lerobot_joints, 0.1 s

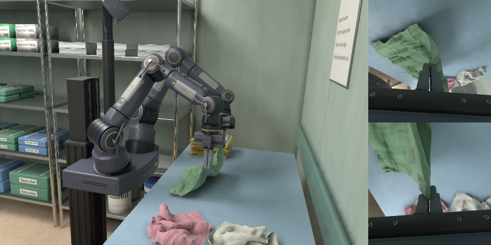R joints -58 56 -78 95 30 65 -108, 476 -189 986, 0 -14 -99, 100 -4 1, 2. L joints -30 33 -35 97 36 60 41, 477 88 989, 0 -53 -85, 88 -41 26, 2. Torso joints 513. Base. Camera 664 -1243 1409, -25 94 -24, 96 27 3
{"right_j1.pos": -58.4, "right_j2.pos": 56.2, "right_j3.pos": -78.3, "right_j4.pos": 94.9, "right_j5.pos": 29.7, "right_j6.pos": 65.4, "right_j7.pos": -108.2, "right_grip.pos": 2, "left_j1.pos": -30.4, "left_j2.pos": 33.4, "left_j3.pos": -35.3, "left_j4.pos": 97.4, "left_j5.pos": 36.0, "left_j6.pos": 59.7, "left_j7.pos": 40.9, "left_grip.pos": 2, "t1.pos": 513.2, "forward.pos": 0.0, "left.pos": 0.0, "turn_left.pos": 0.0}

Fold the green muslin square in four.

{"right_j1.pos": -57.7, "right_j2.pos": 54.4, "right_j3.pos": -77.2, "right_j4.pos": 95.9, "right_j5.pos": 30.5, "right_j6.pos": 62.1, "right_j7.pos": -111.2, "right_grip.pos": 0, "left_j1.pos": -30.9, "left_j2.pos": 34.1, "left_j3.pos": -35.9, "left_j4.pos": 97.0, "left_j5.pos": 36.6, "left_j6.pos": 58.3, "left_j7.pos": 43.4, "left_grip.pos": 3, "t1.pos": 513.2, "forward.pos": 0.0, "left.pos": 0.0, "turn_left.pos": 0.0}
